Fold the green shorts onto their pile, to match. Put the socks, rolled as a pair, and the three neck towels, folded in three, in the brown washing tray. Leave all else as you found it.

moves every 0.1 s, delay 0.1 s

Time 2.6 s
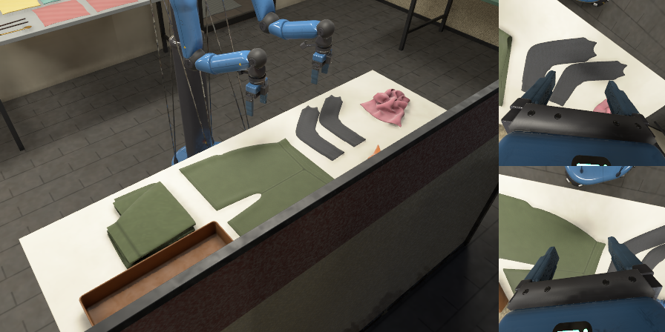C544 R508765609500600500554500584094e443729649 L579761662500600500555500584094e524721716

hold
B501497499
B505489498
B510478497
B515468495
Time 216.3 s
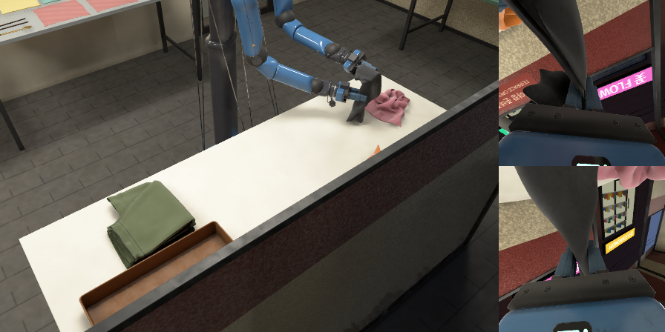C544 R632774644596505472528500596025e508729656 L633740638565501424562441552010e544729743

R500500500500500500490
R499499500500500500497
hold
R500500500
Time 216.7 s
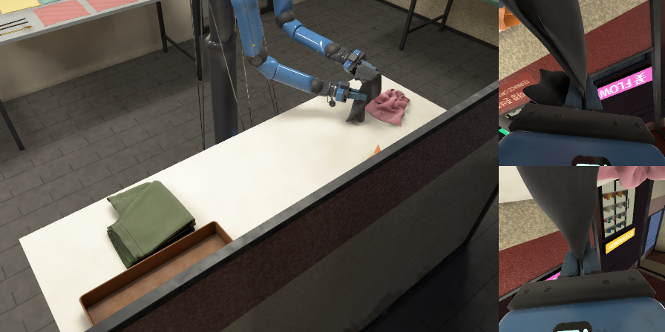C544 R632774644596505472528500596012e507729656 L633740638565501424562441552010e544729743

hold
hold
R500500500500500500494
R500500500500500500494
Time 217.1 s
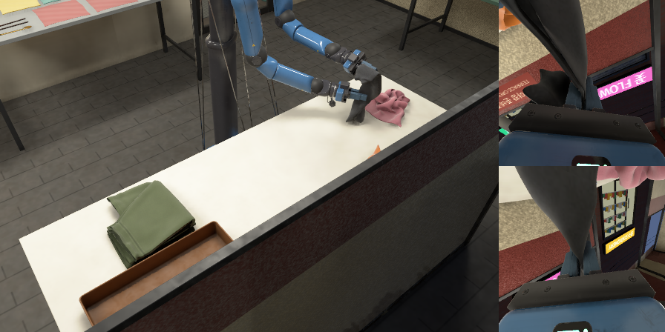C544 R632774644596505472528500596012e508729656 L633740638565501424562441552010e544729743

hold
hold
hold
hold
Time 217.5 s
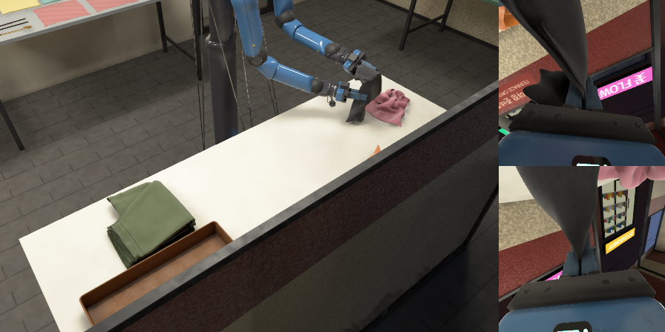C544 R632774644596505472528500596008e508729656 L633740638565501424562441552010e544729743

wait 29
L500500500500500500514
L500500500500500500505
hold
hold
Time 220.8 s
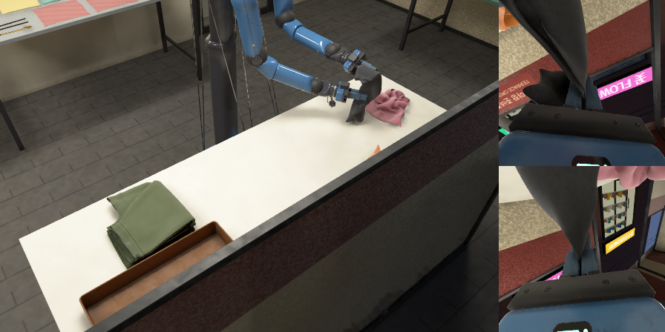C544 R632774644596505472528500596008e508729656 L633741638565501424562441552010e544729743

hold
hold
hold
hold
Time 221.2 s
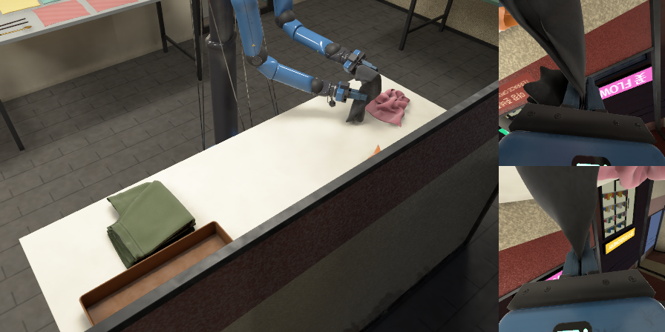C544 R632774644596505472528500596008e508729656 L633740638565501424562441552015e544729743

L499498500
L499491501499500499500
L498478503497500497500
L497471504495500496500
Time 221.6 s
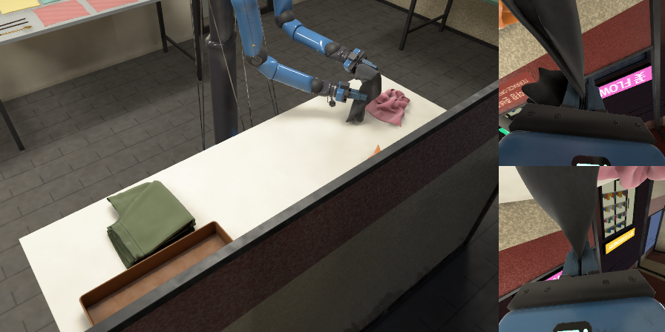C544 R632774644596505472528500596008e508729656 L633738639565500424561441553015e543729743

L497478503496500497500
L498491502
hold
hold
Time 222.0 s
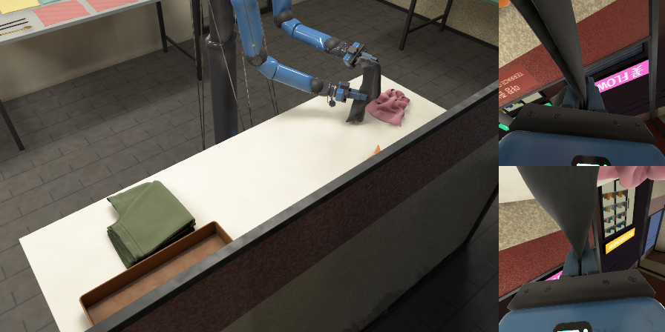C544 R632774644596505472528500596008e508729656 L632731640565494424559442555015e542729745

hold
hold
L500499500
hold
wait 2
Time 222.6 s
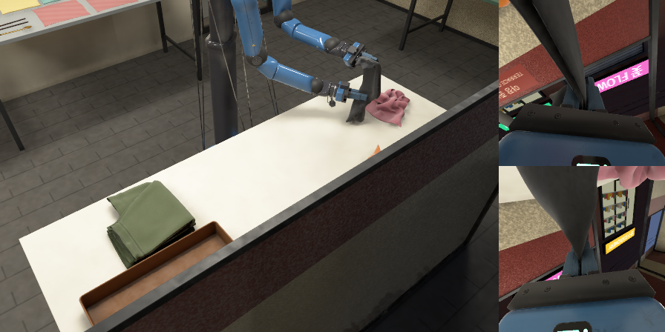C544 R632774644596505472528500596008e508729656 L632730640565494424559442555015e542729745

L500497500
L499495501499500499500
L499496501
hold
L500499500
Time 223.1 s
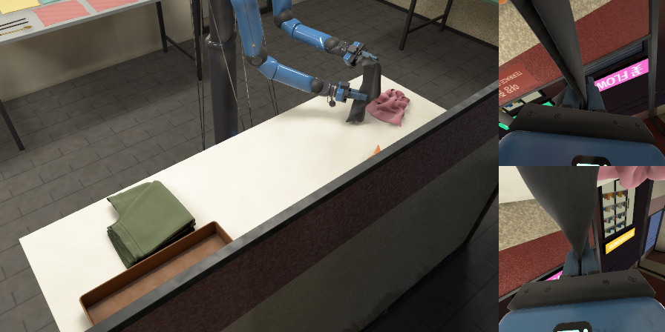C544 R632774644596505472528500596008e508729656 L632729640565493424559442556015e542729745

hold
hold
L500500500500500500485
hold
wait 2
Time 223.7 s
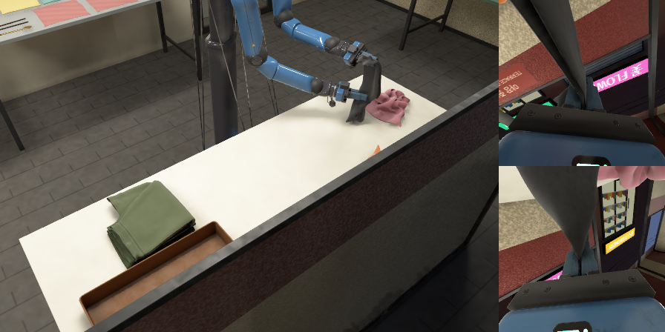C544 R632774644596505472528500596008e508729656 L632729640565493424559442556008e542729745

hold
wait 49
R499499500500500500522
hold
hold
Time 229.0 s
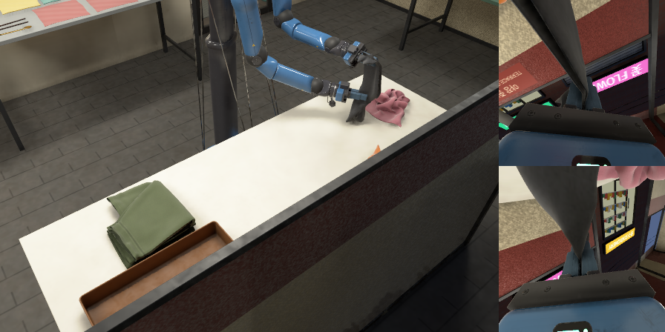C544 R632774644596505472528500596008e507729656 L632729640565493424559442556008e542729745

hold
hold
hold
R499500501500500500520
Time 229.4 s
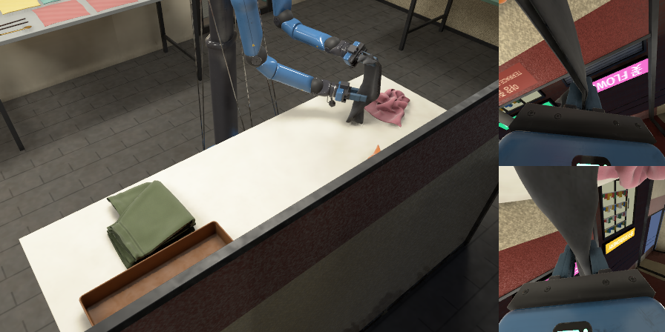C544 R632774644596505472528500596030e507729656 L632729640565493424559442556008e542729745

R493499502
R485499504
R477499507
R472498509
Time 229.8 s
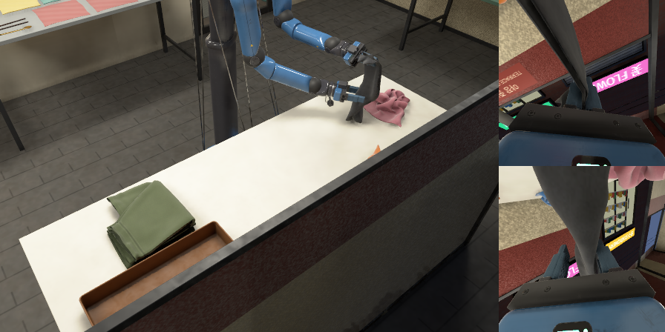C544 R629774644596505472528500596050e504730656 L632729640565493424559442556008e542729745

R468497509
R467498509
R468498509
R470498509
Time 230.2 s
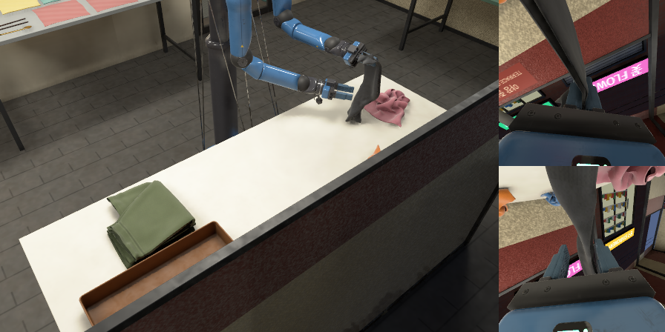C544 R615773648596506472528500596050e490730655 L632729640565493424559442556008e542729745

R475498508
R481499506
R489499503
hold
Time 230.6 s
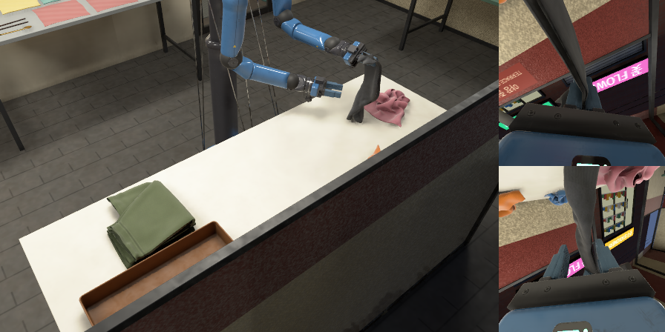C544 R604773652596505472528500596050e480729652 L632729640565493424559442556008e542729745

hold
hold
hold
hold
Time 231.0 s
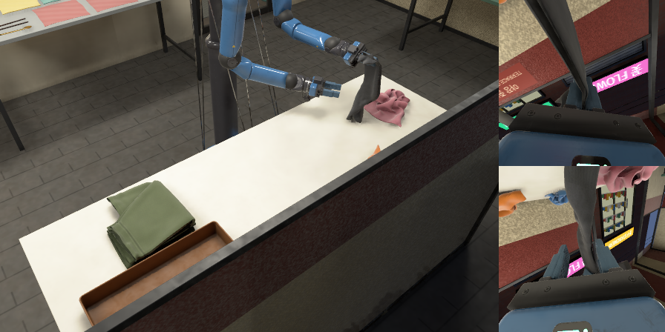C544 R603773652596505472528500596050e480729652 L632729640565493424559442556008e542729745

hold
hold
hold
hold
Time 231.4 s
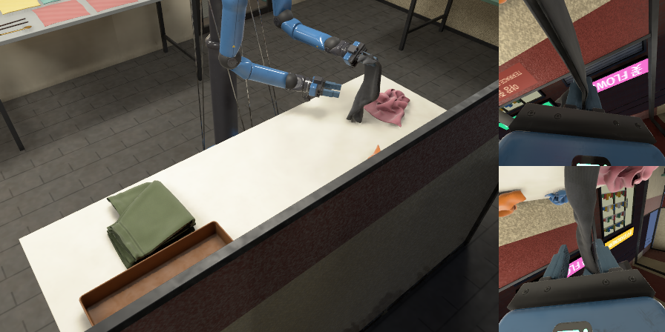C544 R603773652596505472528500596050e480729652 L632729640565493424559442556008e542729745

hold
hold
hold
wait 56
R498497497497498500500
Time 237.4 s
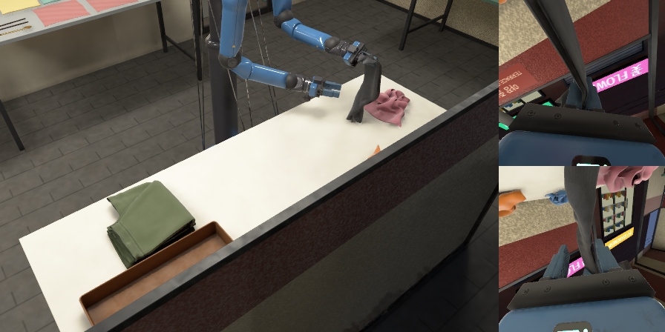C544 R603773652596505472528500596050e480729652 L632729640565493424559442556008e542729745

R496495495494496500503
R495495494492495500500
R494494493491495499504
R494493491491495499500
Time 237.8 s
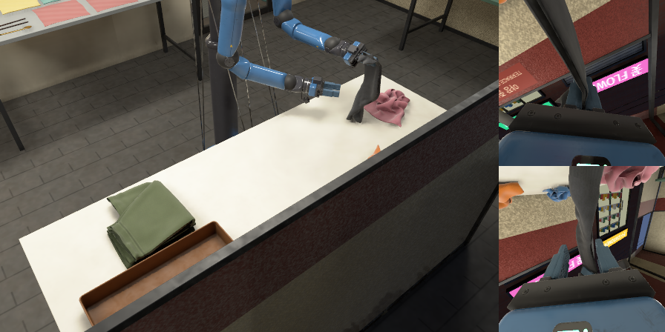C544 R602771650597503477523507597050e477729653 L632729640565493424559442556008e542729745

R494492491490494500507
R494492491489493500500
R494491491488493499500
R494491491488494499500
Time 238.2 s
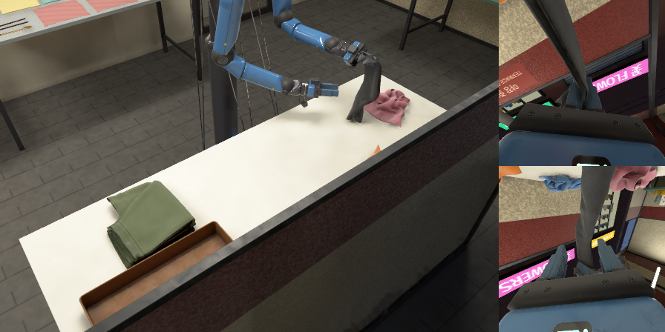C544 R599768646599500486514522597057e472728656 L632729640565493424559442556008e542729745

R494490491489493499500
R494490491488493499505
R494490492487492499500
R494489492486492500503
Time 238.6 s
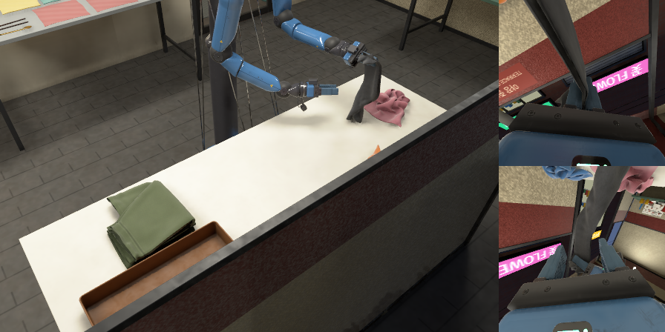C544 R597764642600497496505539592062e470727661 L632729640565493424559442556008e542729745

R494489492485491500500
R494488492484490500503
R495487492484490500500
R496487493484490499503
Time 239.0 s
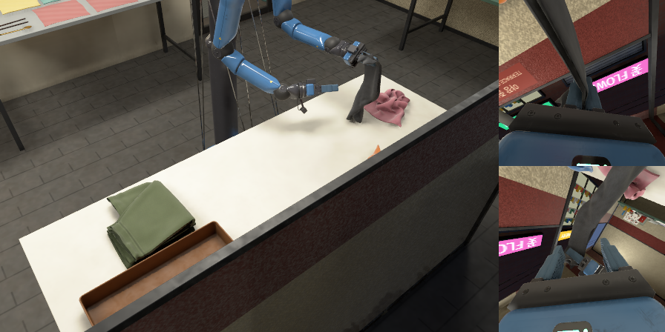C544 R594758638599497511493558581068e472727667 L632729640565493424559442556008e542729745

R497487493483490499500
R498486493483490499500
R499486493484490500500
R501486492484491500504
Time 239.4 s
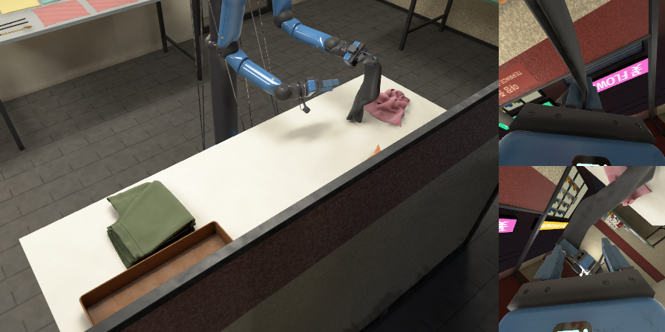C544 R592753635597501526483577562071e477728669 L632729640565493424559442556008e542729745

R504486490484491499500
R506486490484490499500
R507485489485491499500
R508486489485491499504
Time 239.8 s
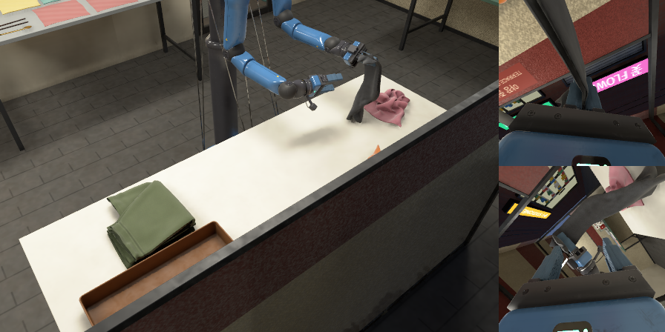C544 R594747631592508538476589538075e484729665 L632729640565493424559442556008e542729745

R509486490486491500500
R510486490487492500500
R510487490487493499500
R510488491488493499503
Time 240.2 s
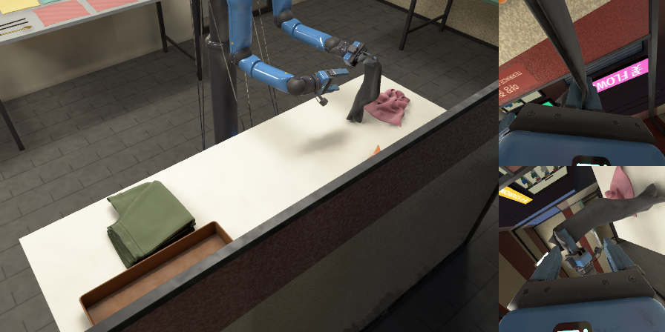C544 R597741626586517547473595515079e492730657 L632729640565493424559442556008e542729745

R510489491489493500500
R510490492490493500500
R510490493490494500500
R509491494491495499500
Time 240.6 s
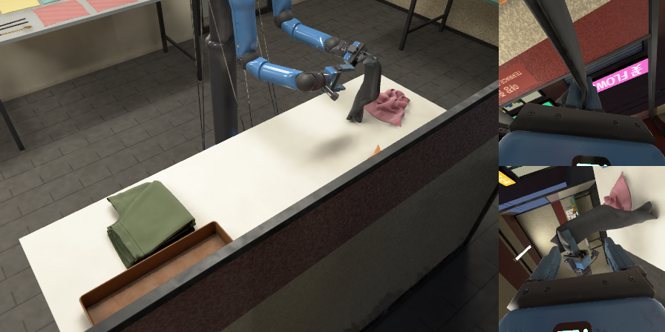C544 R602736622581525553473596495082e500730649 L632729640565493424559442556008e542729745

R507492495493496499500
R505493496494497500503
R503496498
hold
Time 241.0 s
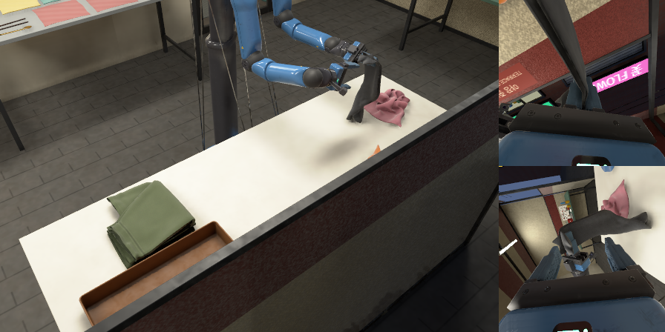C544 R605733620578531555475595482082e505729644 L632729640565493424559442556008e542729745

hold
hold
hold
hold
L500499500508499491500
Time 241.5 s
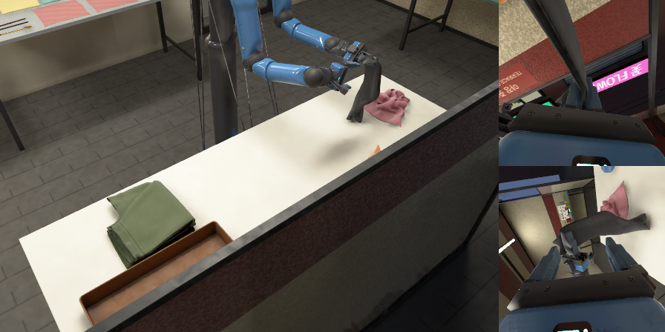C544 R606732620578531555475595482085e505729644 L632729640565493424559442556008e542729745

L500499500515498482500
L500500500518498478500
L500500500520498477500
L500499500521498476500
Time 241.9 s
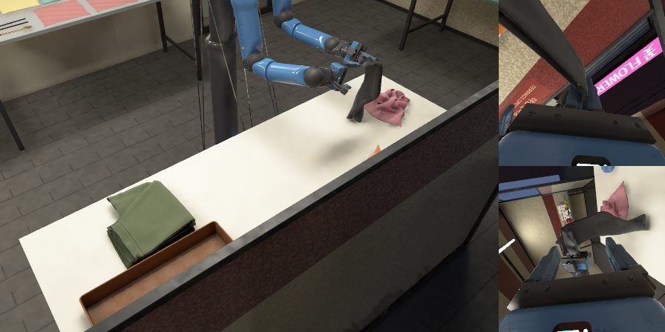C544 R606732620578531555475595482085e505729644 L632729640565493424539418541008e542729745

L500499500520498476500
L500500500520498477500
L500500501521497476500
L499499501521498476500
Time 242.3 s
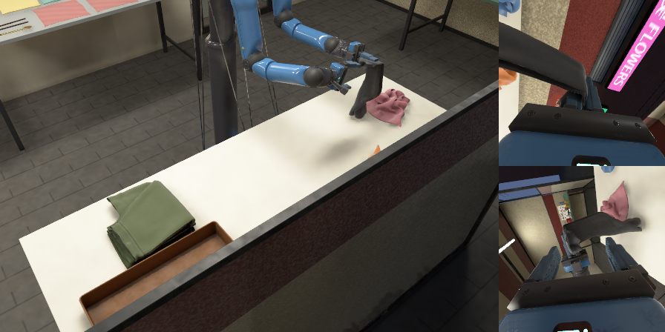C544 R606732620578531555475595482085e505729644 L632729640565493424504401513008e542729745

L499499500520498477500
L500499500520498477500
L500499500520498476500
L500500500520498476500
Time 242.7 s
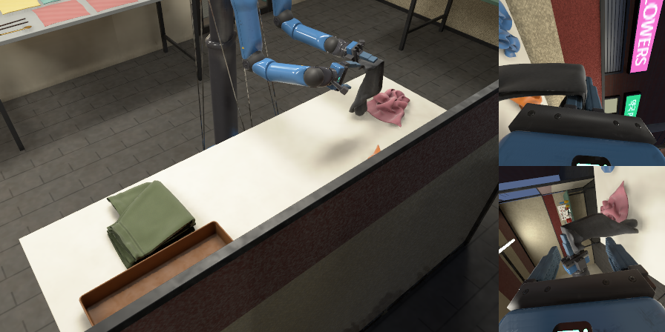C544 R606732620578531555475595482085e505729644 L632729640565493424468407481008e542729745

L500500500520498476500
L500499500520498476500
L500499500520497476500
L500499500520497476500
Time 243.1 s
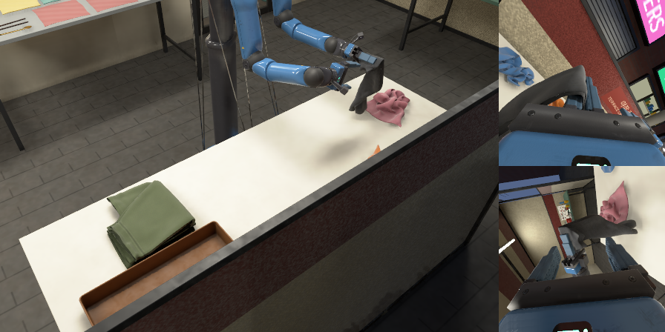C544 R606732620578531555475595482085e505729644 L632729640565493424440434455008e542729745

L500500500520498476500
L500500500520498476500
L500500501520498476500
L499499500520498476500
